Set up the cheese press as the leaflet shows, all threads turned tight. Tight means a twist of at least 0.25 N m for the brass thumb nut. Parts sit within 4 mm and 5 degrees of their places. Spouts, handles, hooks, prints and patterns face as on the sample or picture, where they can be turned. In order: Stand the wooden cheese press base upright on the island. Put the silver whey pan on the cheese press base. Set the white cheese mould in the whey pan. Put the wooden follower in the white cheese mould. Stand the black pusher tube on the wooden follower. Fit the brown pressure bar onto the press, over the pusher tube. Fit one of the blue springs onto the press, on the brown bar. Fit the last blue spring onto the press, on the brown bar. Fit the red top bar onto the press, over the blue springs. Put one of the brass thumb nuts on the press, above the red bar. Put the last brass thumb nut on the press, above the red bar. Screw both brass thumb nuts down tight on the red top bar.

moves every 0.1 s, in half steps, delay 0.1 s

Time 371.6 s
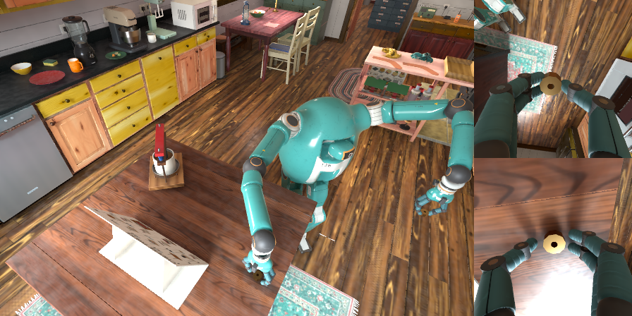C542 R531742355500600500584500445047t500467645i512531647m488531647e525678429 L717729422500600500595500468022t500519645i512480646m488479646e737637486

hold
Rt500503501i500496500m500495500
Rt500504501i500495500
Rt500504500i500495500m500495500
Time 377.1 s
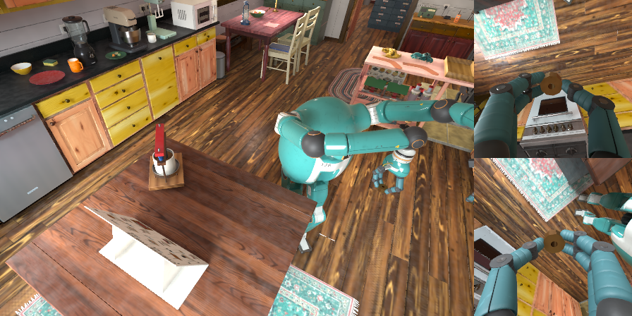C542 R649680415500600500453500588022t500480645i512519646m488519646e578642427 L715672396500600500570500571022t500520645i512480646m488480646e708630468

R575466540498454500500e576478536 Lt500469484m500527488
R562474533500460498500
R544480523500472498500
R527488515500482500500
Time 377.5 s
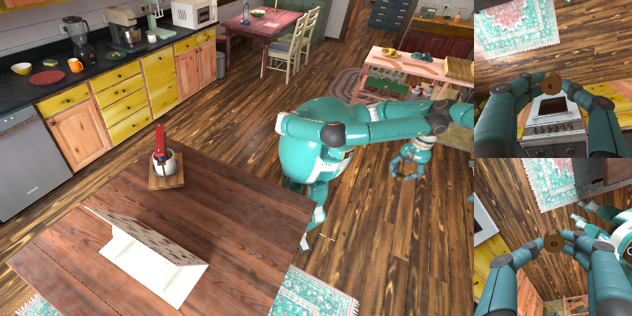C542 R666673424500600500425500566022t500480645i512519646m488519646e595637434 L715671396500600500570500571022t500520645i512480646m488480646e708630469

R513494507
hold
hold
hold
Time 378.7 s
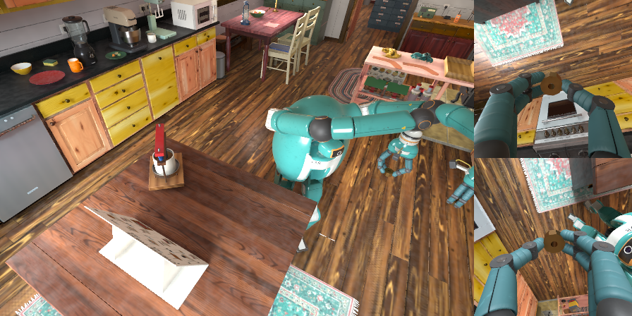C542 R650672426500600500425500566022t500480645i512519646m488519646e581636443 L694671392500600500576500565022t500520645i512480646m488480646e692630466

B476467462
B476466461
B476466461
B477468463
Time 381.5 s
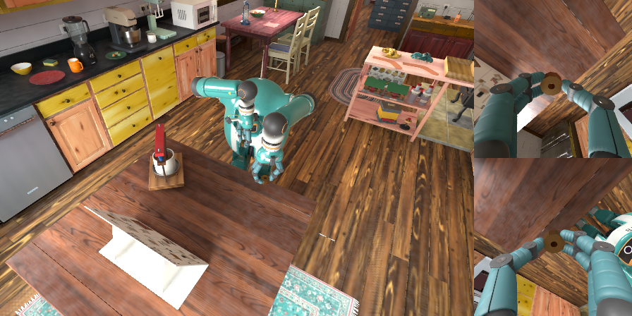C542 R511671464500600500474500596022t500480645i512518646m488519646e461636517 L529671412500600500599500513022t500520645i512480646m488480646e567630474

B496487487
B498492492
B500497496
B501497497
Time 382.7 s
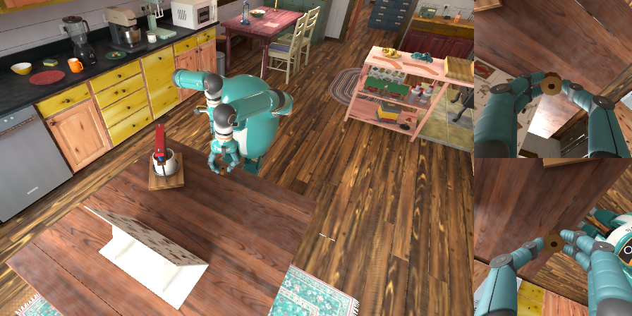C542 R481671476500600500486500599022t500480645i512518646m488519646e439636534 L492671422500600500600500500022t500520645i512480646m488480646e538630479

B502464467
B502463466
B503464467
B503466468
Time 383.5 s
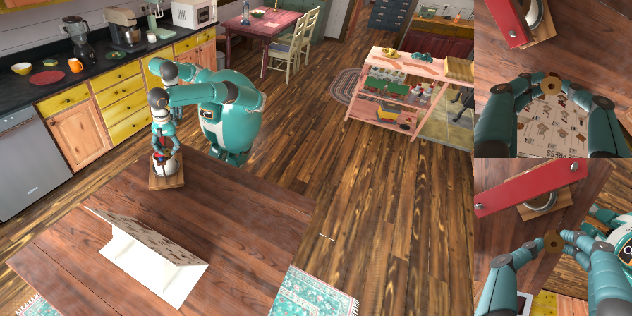C542 R434671501500600500507500600022t500480645i512518646m488519646e403636568 L433671446500600500598500480022t500520645i512480646m488480646e489630493

B502482483
B502487488
B501492493
hold
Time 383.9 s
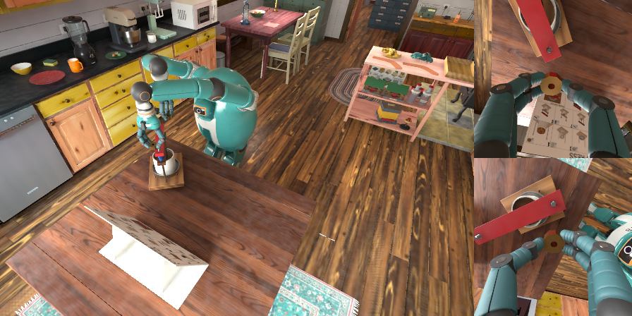C542 R424671508500600500511500599022t500480645i512518646m488519646e397636574 L421671453500600500597500476022t500520645i512480646m488480646e480630496

hold
hold
hold
hold
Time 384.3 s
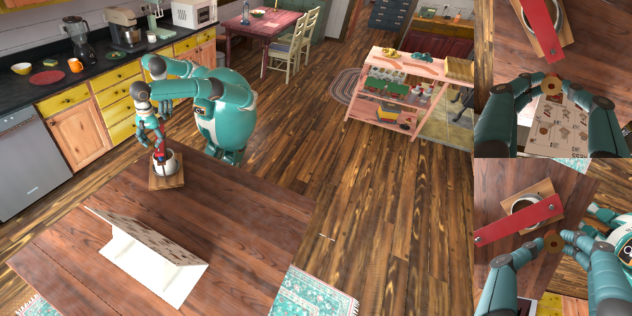C542 R424671508500600500511500599022t500480645i512518646m488519646e397636574 L421671453499600500597500475022t500520645i512480646m488480646e480630496

hold
hold
hold
R500512500 L500512498
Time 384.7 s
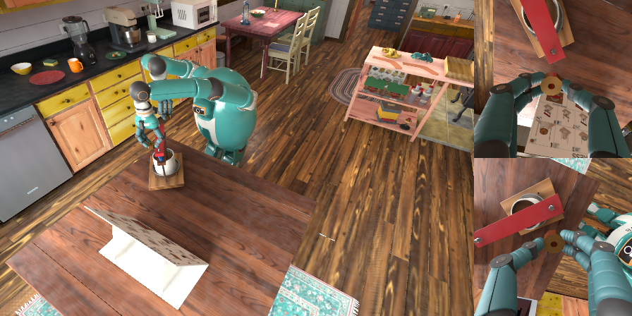C542 R423671508500600500511500599022t500480645i512518646m488519646e397636575 L420671453500600500597500475022t500520645i512480646m488480646e480630496

R499524498 L499524498
R497528497 L499528498
R497524497500498500500 L499524498500498500500
R498514500 L500514498
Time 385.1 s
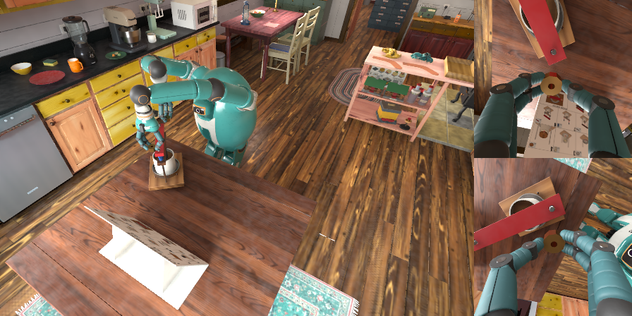C542 R423676508500600500511500599022t500480645i512518646m488519646e395639574 L420676453500600500597500475022t500520645i512480646m488480646e481630495

hold
hold
R500500500
R498502500 L500502502
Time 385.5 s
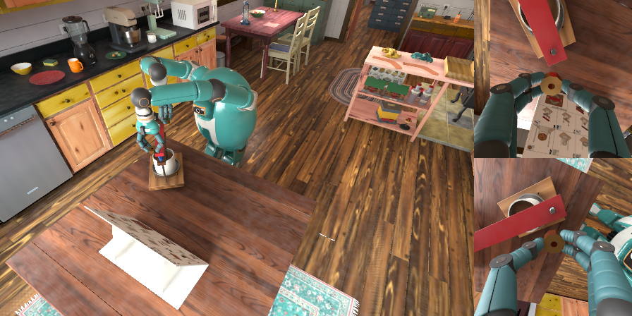C542 R423677508500600500511500599022t500480645i512518646m488519646e394640574 L420677453500600500597500476022t500520645i512480646m488480646e482630495

R487502501 L503502513
R474502504 L506502526
R457504507 L513506542
R449506507 L515510551500500498500
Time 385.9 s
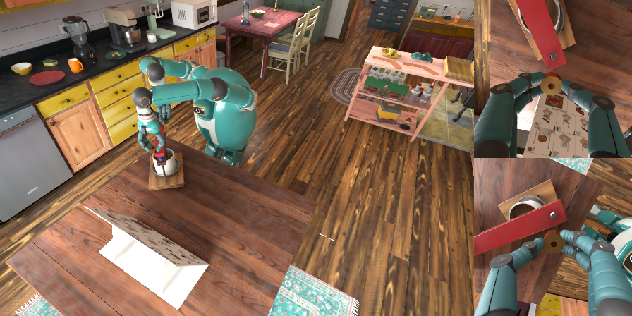C542 R419678508500600500510500599022t500480645i512518646m488519646e391641576 L421678457500600500597500476022t500520645i512480646m488480646e487626495

R462512504 L510514537
R483518502 L504516517
R496516499 L503518505
R500512498 L500512500
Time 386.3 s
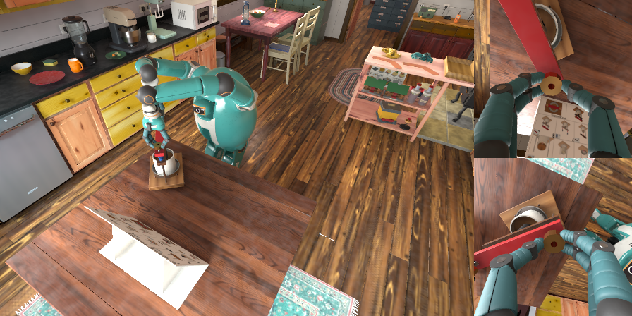C542 R412681509500600500511500599022t500480645i512518646m488519646e388643577 L423681463501600500597499476022t500520645i512480646m488480646e491624495

L500506500
hold
hold
hold
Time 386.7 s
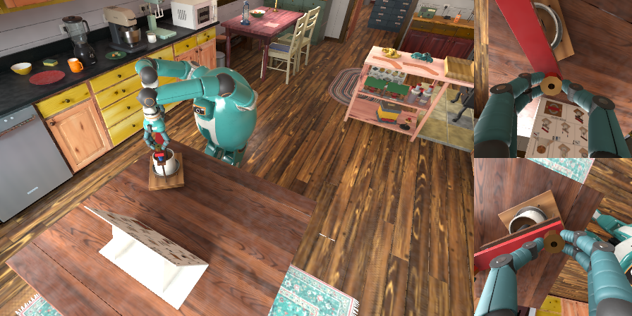C542 R412682509500600500511500599022t500480645i512518646m488519646e388643577 L423683463500600500597500476022t500520645i512480646m488480646e491624494

R500502500 L500502500
R498506500 L500506500
R498508500 L500508500
R500506500e497496503 L500506502
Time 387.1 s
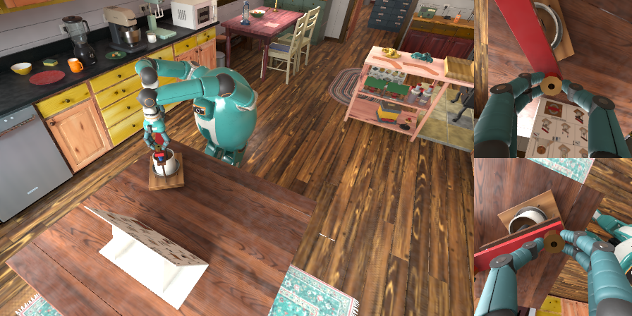C542 R412683509500600500511500599022t500480645i512518646m488519646e387644577 L423683463500600500597500476022t500520645i512480646m488480646e491624494

Re499494504
hold
hold
R498504500500548500500 L500504502500546500500
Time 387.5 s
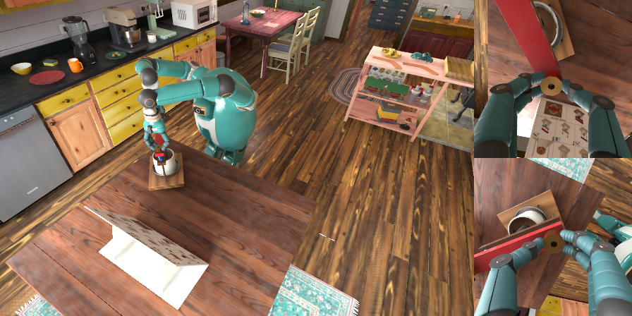C542 R412683509500600500511500599022t500480645i512518646m488519646e387643578 L423684463500600500597500476022t500519645i512480646m488480646e491624494

R498506501500596500500 L500506500500592500500
R498506501500612500500e498486508 L500506500500610500500
R498504501500614500500 L500506502500612500500
R500504502500614500500 L500506502500612500500t500468483m500526489e502512490
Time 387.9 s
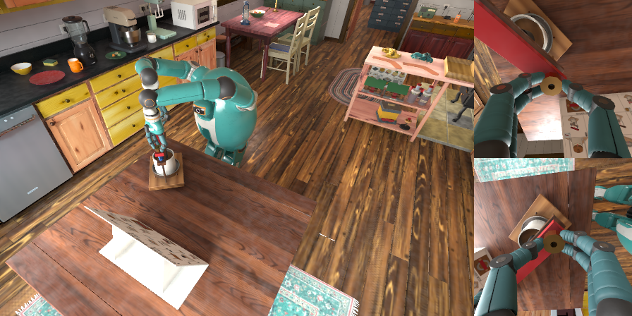C542 R412684509500600500562500579022t500480645i512518645m488519646e387642578 L423684463500600500571500430022t500520645i512481646m488480646e492627492

R500504502500614498500 L500506502500612498500
R500504502500614498500e502484509 L499506504500610498500
R500504502500616498500 L499506504500612500500
R500504500500616500500e505482505 L501506504500612500500
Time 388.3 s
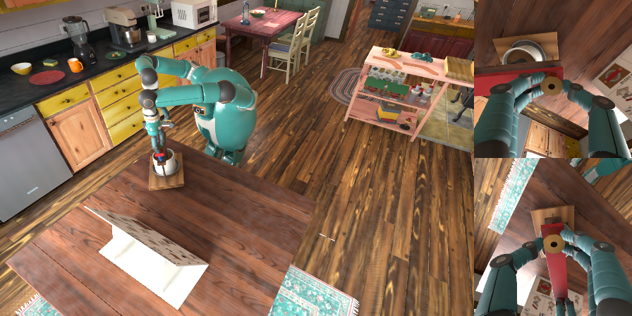C542 R412684510501600500600499506022t500480645i512518645m488519646e388639580 L422684463500600500497500400022t500520645i512481645m488480645e492630490

R502504500502614500500 L501506504500610500500
R502504500500614498500e509482506 L501506504500612500500
R502504500500614498500 L501506504499614498500
R502504500500616498500e511480505 L501506504499612498500
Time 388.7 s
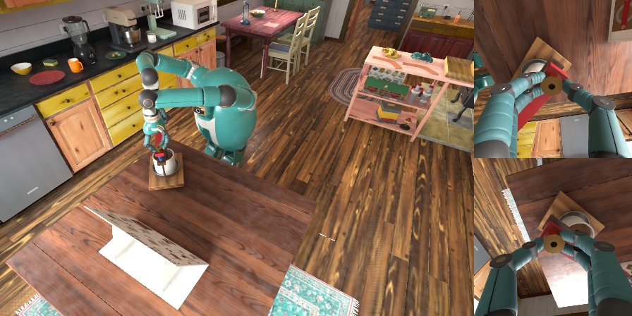C542 R412684510500600500570500429022t500480645i512518645m488519646e390635581 L422684463499600500424500435022t500520645i512481645m488480645e493633487

R502504500500616498500 L503506505500612498500
R502504499500614498500e511480505 L503506505500612500500e504510493
R502504499500614498500 L503506503500612500500
R502504499500616498500e516480504 L503504503500612500500
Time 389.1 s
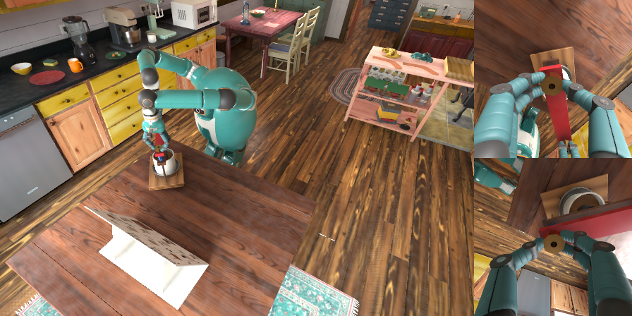C542 R413684510500600500492500400022t500480645i512518645m488519646e392630582 L422684463500600500401500512022t500520645i512481645m488480645e493635486

R500504498500614498500 L503506503500612498500
R500504498500614498500e518480502 L503506503499612498500
R500504498500614498500 L503504503500612500500
R500504498500614498500e520480503 L506504501500610500500
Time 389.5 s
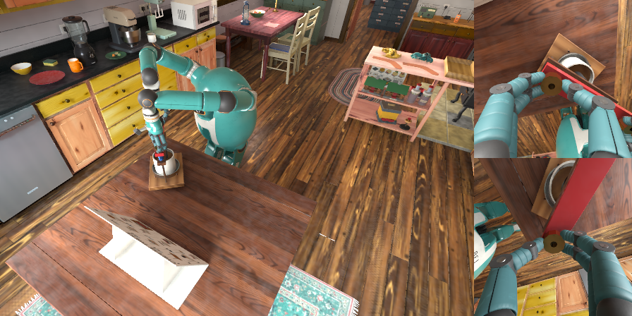C542 R413684510500600500419500441022t500480645i512518645m488519646e396626583 L422684463500600500442500581022t500520645i512481645m488480645e493638485

R500504498500614498500 L504506501500610498500
R500504498500614498500i500475489e522480501 L504506501499612498500e501506496
R500504498500614498500 L504504501500612500500
R500504498500614498500e524482502 L504504499500612500500
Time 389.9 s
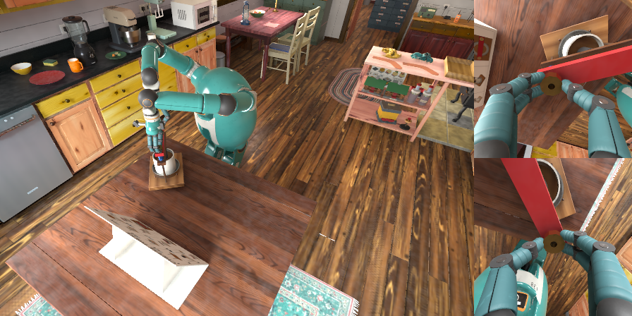C542 R413684509500600500405500532022t500480645i512518645m488519646e401621583 L422684464500600500530500595022t500519645i512480645m488480646e493640483

R499504498500608498500 L504504499500606500500
R500504498500566500500 L502504500500564500500
R500504498500524500500 L502504500500524498500
hold
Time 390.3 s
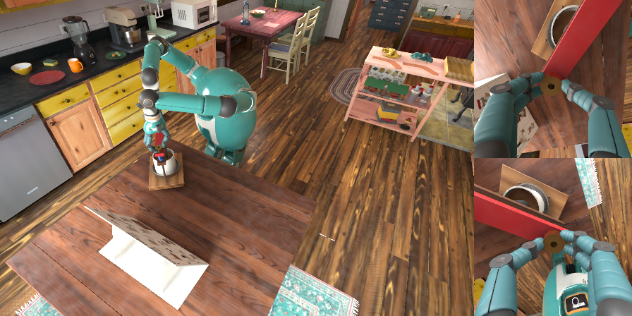C542 R412684509500600500440500580022t500480645i512518645m488519646e405619583 L423684464500600500577500563022t500519645i512480646m488480646e494642482

hold
R500496498 L502498500
R500492498 L502494500
R500492498 L502492500500500500500
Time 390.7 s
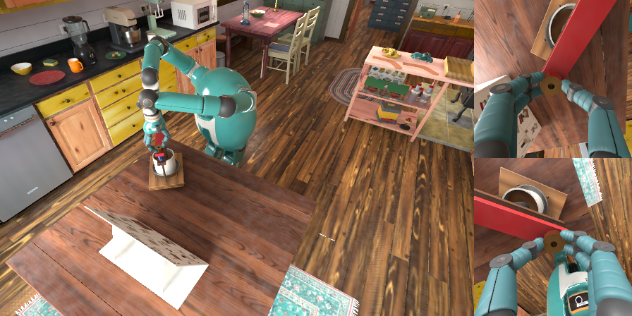C542 R412684509500600501441499581022t500480645i512518646m488519646e405619583 L423684464500600500579499561022t500519645i512480646m488480646e493642482

hold
L502494500
hold
Rt500524489i500480492m500478491 Lt500475488i500520492m500520492
R502496500498498500500t500509497i500493498m500492498 L500496500500498500500t500491497i500507498m500507498
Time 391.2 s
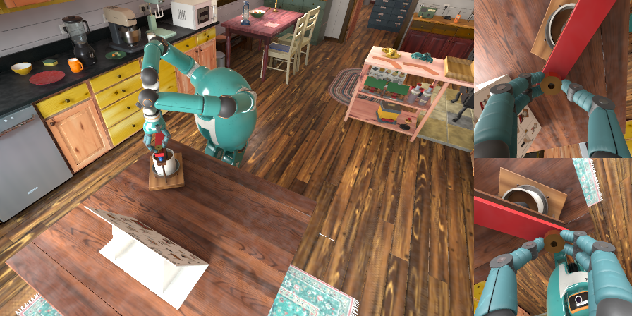C542 R412684509500600501441499581022t500480645i512519646m488519646e405619583 L423684463500600500579500561022t500519645i512480646m488480646e494641482

R502498500498494500500t500499500i500501500m500501500 L500496502500494500500t500501500i500499500m500499500
R502498500498492500500t500498500i500502500m500502500 L500498502500492500500t500502500i500498500m500498500
R502500500500484500500t500497500i500503500m500503500 L500500502500484500500t500503500i500497500m500497500
R501502502502450500500t500496499i500503499m500503499e495506497 L500502500500450500500t500503499i500497499m500497499
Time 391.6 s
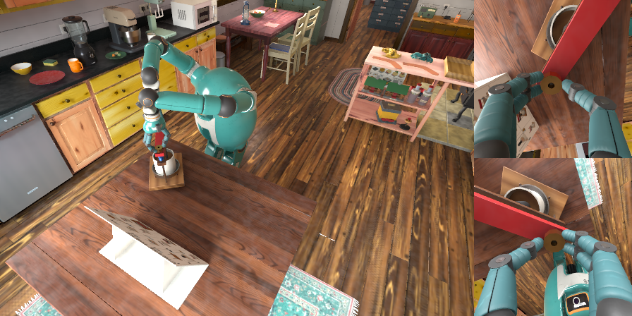C542 R412683509500600499437501578028t500477645i512522647m488522647e404619584 L423683464500600500576500566028t500522646i512478646m488477647e494641483

R501504502502414500500t500495500i500505500m500505500 L500504500502414499500t500506500i500495500m500496500
R500504500500400500500 L498504500502400499500i500495500m500496500
R500502500500398500500e476518498 L498502500500398500500t500503500i500498500m500498500e499488506
R499500504500396502500 L498500500500396500500
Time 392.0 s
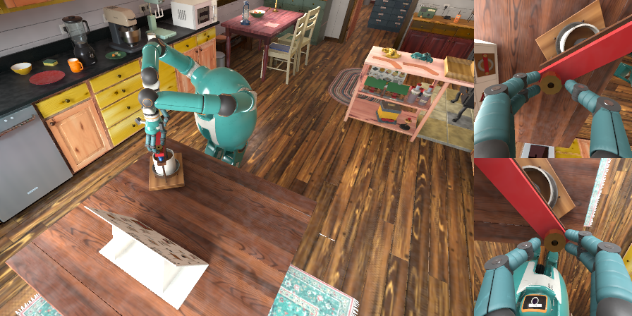C542 R413684509501600500404501527037t500472645i512526646m488526647e401621583 L422684464501600500523500597038t500528645i512473646m488473646e493640483

R501500502500396502500 L500498500500396500500
R500502502500396502500e482516498 L500502500500396500500
R498502500500396502500 L498502500500396500500
R498500501500396502500 L498498500502396500500
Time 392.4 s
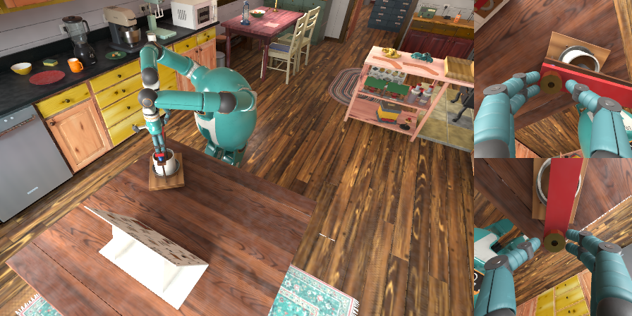C542 R413684510500600500413500450038t500472645i512527647m488527647e397625583 L422684464501600500447500585038t500528645i512473646m488472646e493638484

R498500501500398500500e484518496 L500498500500396500500e498486508
R500500502500398500500 L500500500500396500500
R500498500500398502500 L500500500500398500500
R498502500500396502500e489516495 L500500498500398500500
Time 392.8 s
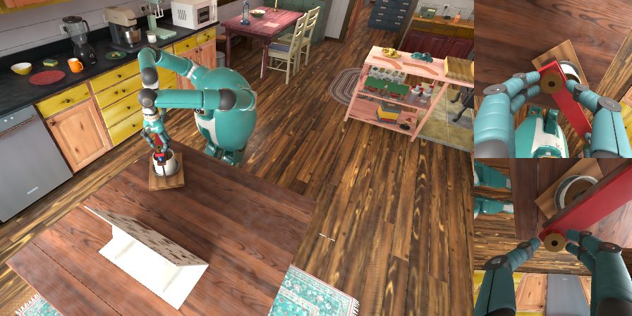C542 R413684510500600500473500404038t500472645i512527647m488527647e393629582 L422684464500600500403500523038t500528645i512473646m488472646e493636486

R498500500500396502500 L500500498500396500500
R498500501500396502500 L500500498502396500500e498484510
R500500500500396502500 L500498500502396500500
R500500500500398502500e495514495 L500498500500396500500
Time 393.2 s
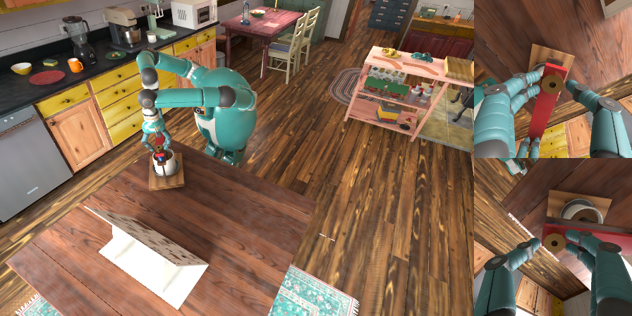C542 R412684510500600500549500413038t500472645i512527647m488527647e390633581 L422684463500600500415500448038t500528645i512473646m488472646e493633487

R500500498500396500500 L500502498500396500500
R499500498500396500500 L502500499500396500500
R499502498500398502500e495514495 L502500500502398499500
R500500500500396502500 L500500500500398500500
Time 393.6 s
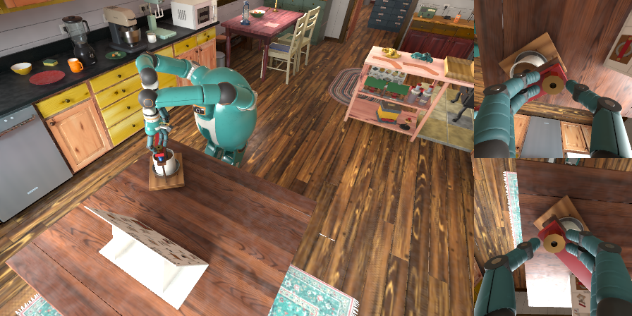C542 R412684509501600500596499473038t500472645i512527647m488527647e389637580 L422684463500600500477500403038t500528645i512473646m488472646e493631489

R502498500500396502500 L500500500500396500500
R500500498500396502500e497512495 L502498500500394500500
R500500498500396502500 L502500500502396500500e497482514
R500500498500396502500 L502500500502398500500
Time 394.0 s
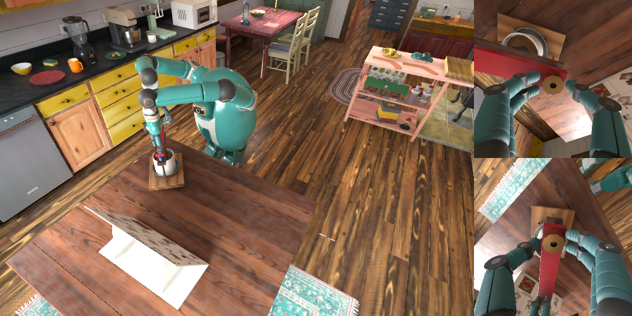C542 R412684509500600500587500549038t500472645i512527647m488527647e388640579 L422684463500600500552500415038t500528645i512473646m488472646e492628491

R500500500500404500500 L501498502500404500500
R500502500500442500500 L500502502500440498500
R500500500500478500500 L500500500500478498500
R500500500
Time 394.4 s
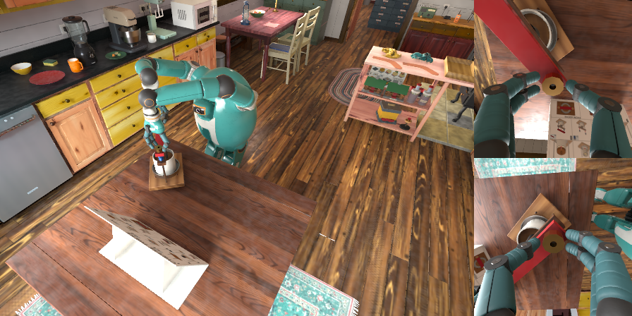C542 R412684509500600500548500588038t500472645i512527647m488527647e387643578 L423684463501600500589499455038t500528645i512473646m488472646e491625493

hold
L500500500
hold
Rt500504500i500495500m500495500 L500502500t500496500i500504500m500508500
R500498498 L502500499m500509500
Rt500504500i500495500m500495500 L503500497t500496500m500504500
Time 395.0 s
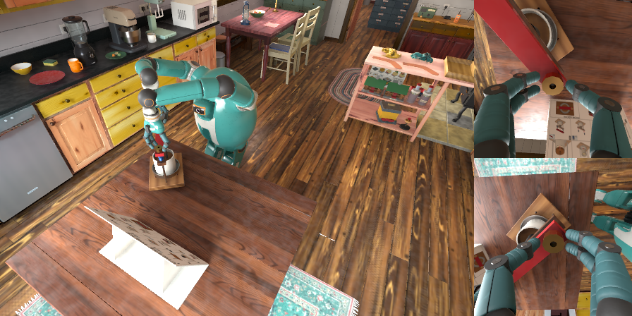C542 R412684509500600500548500588037t500473645i512526647m488526647e388643578 L423684463501600500589499455037t500527645i512473646m488474646e491625493

Rt500504500i500495500m500495500 Lt500496500i500504500m500501500
R500500500500526500500t500504500i500496500 L500500500500526500500t500496500m500499500
R500500500500572500500t500501500i500499500m500499500e501486506 L500500500500570502500t500496500i500504500
R500500500500604500500t500512496i500491497m500491497 L500500498500602502500t500499500i500501500
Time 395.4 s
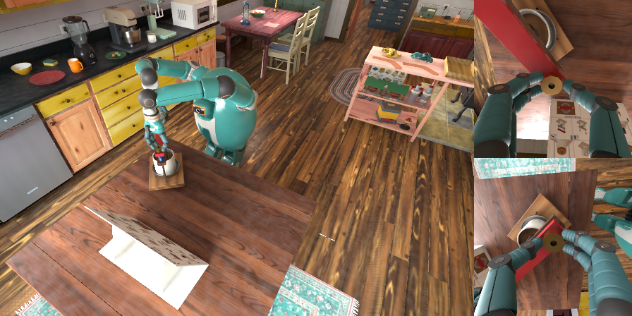C542 R412683509500600500554500584027t500477645i512521647m488521647e388643578 L423683463501600500586499449028t500523645i512478646m488477647e491625493

R500500500500614498500t500522490i500483493m500482493 L498500500500612500500t500488496i500508498m500511497
R500500500500614498500t500526488i500480492m500479492e504482509 L498500500498614500500t500477490i500516494m500520493
R500498502500616498500t500523490i500482493m500482493 L498500500498614500500t500472486i500521492m500524491
R501498502500616500500i500481493m500481493 L498500501500612500500t500475488i500518493m500521492e499510496
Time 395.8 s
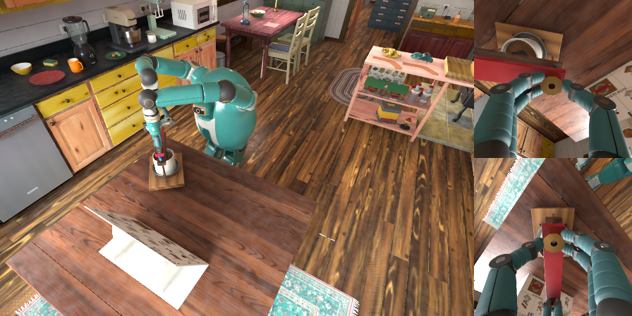C542 R412684509500600500598500518023t500480644i512519646m488519646e388639579 L423684462501600500522500402024t500520645i512480646m488479646e493629490

R502498500500616500500 L498500501500614500500i500517494
R502498500500614498500i500482493m500482493e509480506 L499500504500614500500t500477489i500516494m500519493
R502498500500616498500t500522491i500483494m500483494 L499500504500614500500t500478490
R502498500500614498500 L499498504500614500500i500515495m500518494
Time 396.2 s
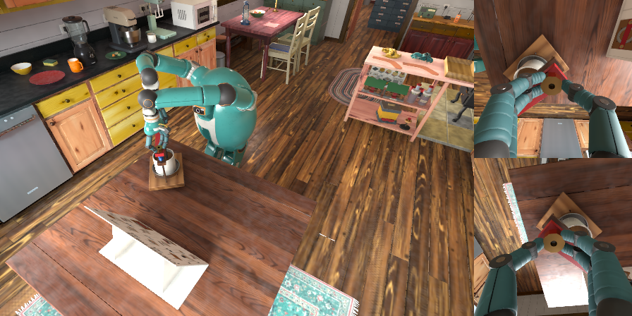C542 R412684509500600500577500436023t500479644i512519646m488519646e390635580 L422684462501600500441500419023t500520645i512481645m488479646e493632488

R502498500499614498500e509480506 L501498504500614500500t500478491i500514495
R502498500500614498500 L501500504500612500500m500517494
R502498500500614500500t500521491m500484494e515478506 L501500504500612502500
R502498499500616500500i500484494 L503500505500614502500t500479491
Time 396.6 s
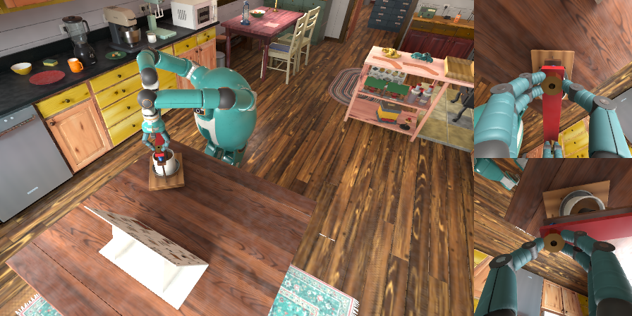C542 R412684510501600500502500400023t500479645i512519646m488519646e392631582 L422684463501600500400501491023t500520645i512481646m488480646e493635486

R502498499500616498500t500520492e517478506 L503500505500614500500i500513495e503506497
R502498499500614498500 L503500505500614498500i500513496m500516495
R502498499500614498500 L505498503500614500500
R502498499500614498500e522478503 L505498503500612500500
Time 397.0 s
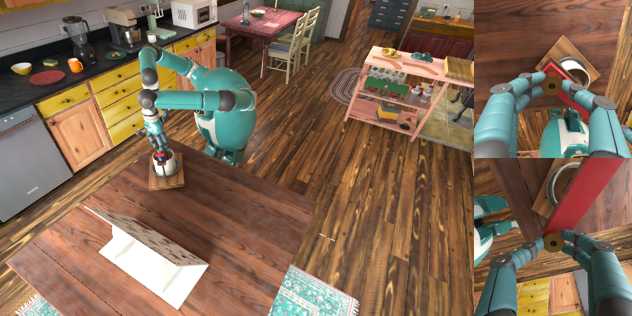C542 R413684509500600500425500434023t500479645i512519646m488519646e395627582 L422684463501600500428500569023t500520645i512481646m488480646e493637485

R502498499500616500500 L505500503498614500500
R502498499500616500500 L506500501500614500500t500481492m500516495
R502498499500614498500e522482503 L506500499500612500500
R502498499500614498500i500485495m500485495 L506500499500614500500t500482493i500513496m500515495
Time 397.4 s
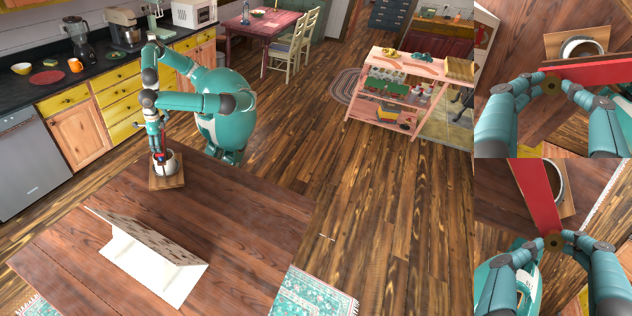C542 R413684509500600500401500515023t500479645i512519646m488519646e399623583 L422684463500600500505500600023t500520645i512481646m488479646e493640483

R502498499500616500500 L506500499500614500500i500512496e503504497
R502498499500590500500 L505500497500588500500t500483493
R502498499500544500500t500519493 L504500499500542500500
Rt500518493
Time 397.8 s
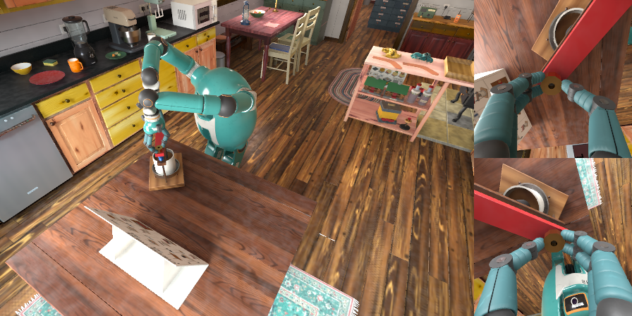C542 R412684509500600500441500581023t500479645i512520646m488519646e404619583 L423684463500600500574500568023t500520645i512481646m488479646e494641482

Rm500485495 L502500499500502498500
Rt500517493i500486495m500486495 Lm500514495
Rt500516494
R502498499498498500500t500508497i500493498m500493498 L504500499500496500500t500492497i500506498m500507498
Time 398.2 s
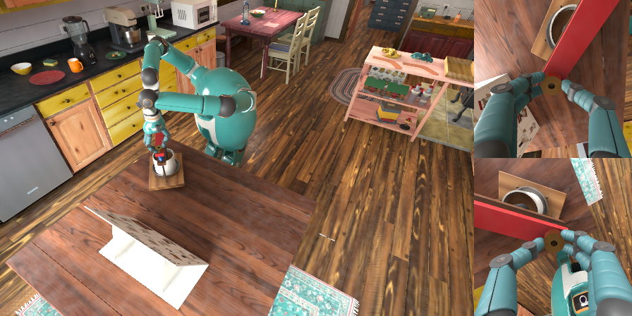C542 R412684509500600500446500584023t500479645i512520646m488520647e405619583 L423684463500600500577500563023t500520645i512481646m488479646e493641482

R502500499498494500500t500501500i500499500m500499500 L505498497500494500500t500501500i500501500m500501500
R502500499500490500500t500498500i500501500m500501500 L503498497500492500500t500502500i500499500m500499500
R502500499500488500500t500497500i500502500m500502500 L503500497500490500500t500503500i500498500m500498500
R502500500500468500500t500497500i500503500m500503500e496502501 L505500497500468500500t500503500i500496500m500497500
